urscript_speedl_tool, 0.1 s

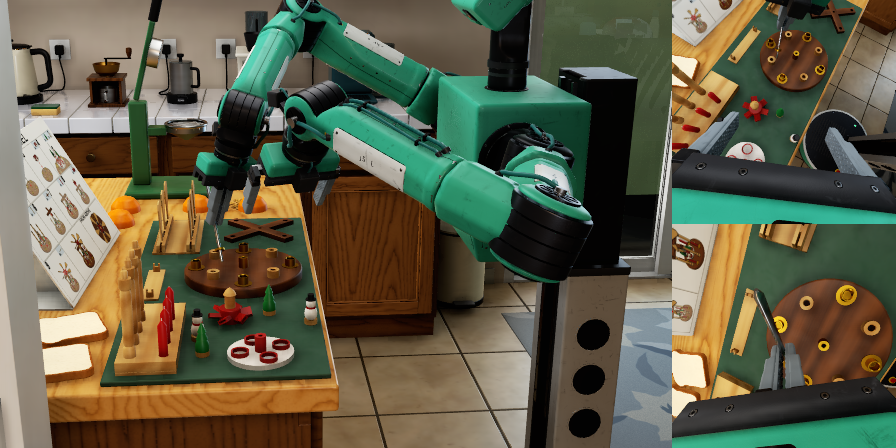R -222 500 1602, -28 96 7, 79 19 58, 5. L -79 399 1369, -26 79 55, 90 0 43, 110. Base. Camera 632, 0 30 95, 100 -1 0

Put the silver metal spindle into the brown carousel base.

speedl(in_tool([-0.020, 0.068, -0.067, 0.04, 1.03, -0.72]), a=5) # right
rq_move(254) # right
speedl(in_tool([0.000, 0.000, 0.000, 0.00, 0.00, 0.00]), a=5) # left
rq_move(0) # left
set_base([0.000, 0.000, 0.00])
